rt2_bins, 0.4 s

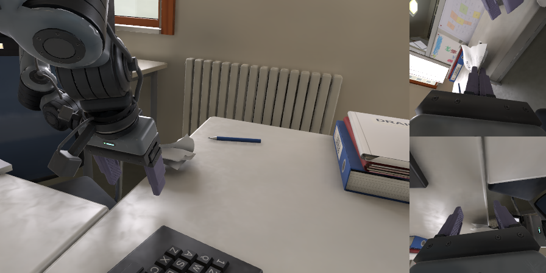R 428 -140 38, 6 41 -91, -99 13 0, 70. L 381 11 33, 97 -20 -16, -21 -29 -93, 6. Base. Camera 599 -557 291, -14 92 -36, 98 18 7

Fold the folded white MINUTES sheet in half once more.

0 128 128 128 128 128 128 65 127 128 134 75 132 134 254 128 128 128
